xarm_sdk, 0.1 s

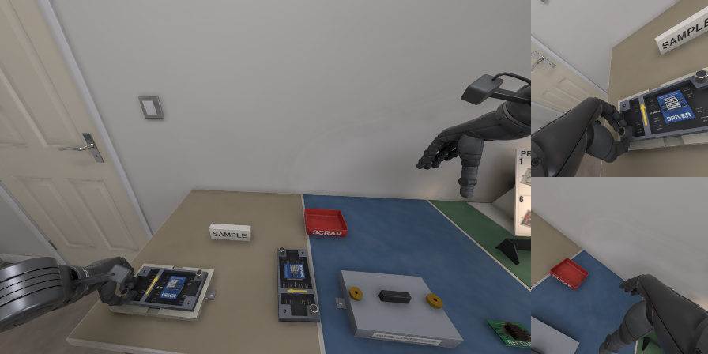R 534 -326 311, 0 0 -100, 100 0 0, 96, tips 15 -12 123, 21 106 124, 4 106 125, -13 107 122, -28 104 102. L 381 386 43, 0 0 -100, -94 -34 0, 20, tips 15 -29 124, 24 -64 126, 6 -64 125, -10 -40 66, -21 -39 59. Base. Camera 166 9 497, 87 9 -48, 10 -100 -1
right.set_servo_cartesian([533.6, -325.6, 310.5, -179.9, 0.0, 90.0])
right.set_gripper_position(850)
right.move_thumb(15.0, -12.0, 123.1)
right.move_index(21.1, 105.6, 124.2)
right.move_middle(3.9, 106.3, 125.3)
right.move_ring(-12.5, 106.7, 121.6)
right.move_little(-28.1, 104.4, 102.2)
left.set_servo_cartesian([381.3, 385.6, 42.7, -180.0, 0.1, -70.2])
left.set_gripper_position(176)
left.move_thumb(14.7, -29.2, 124.1)
left.move_index(23.7, -64.2, 125.5)
left.move_middle(6.4, -63.9, 125.3)
left.move_ring(-9.8, -40.1, 65.9)
left.move_little(-21.1, -39.1, 59.3)
base.move(0.0, 0.0, 0.0)

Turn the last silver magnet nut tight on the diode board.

right.set_servo_cartesian([534.3, -325.7, 310.2, -179.9, -0.1, 90.0])
left.set_servo_cartesian([383.3, 386.0, 42.5, -180.1, 0.1, -43.1])
left.set_gripper_position(173)
left.move_thumb(14.9, -29.2, 124.1)
left.move_index(23.7, -63.7, 125.5)
left.move_middle(6.3, -63.2, 125.4)
left.move_ring(-9.8, -40.1, 65.8)
left.move_little(-20.4, -38.4, 58.6)
base.move(0.0, 0.1, 0.0)
